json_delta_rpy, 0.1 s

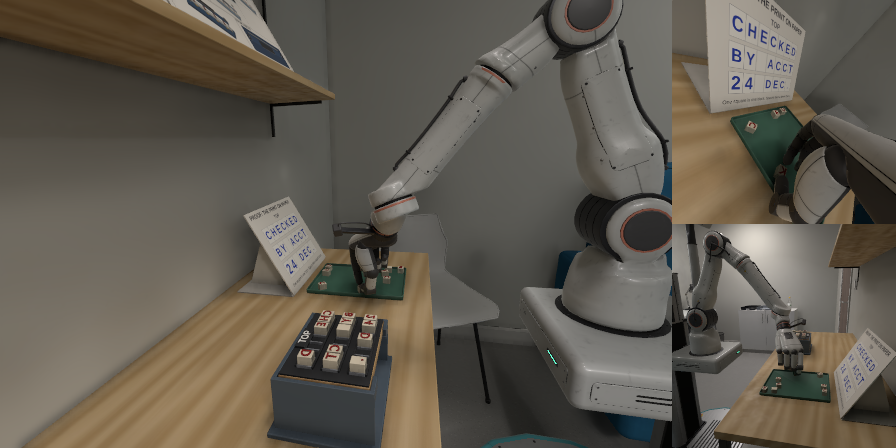R 551 -106 14, 3 -5 -100, 44 -90 6, 9, tips 24 45 154, 25 89 157, 9 62 105, -14 57 94, -30 56 85. Base. Camera 418 679 379, 24 -94 -24, -97 -24 -3

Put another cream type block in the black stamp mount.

{"arm": {"grip": 0.02, "thumb": {"thumb_x": 0.0, "thumb_y": 2.5, "thumb_z": 0.0}, "index": {"index_x": 0.0, "index_y": -2.4, "index_z": 0.0}}}
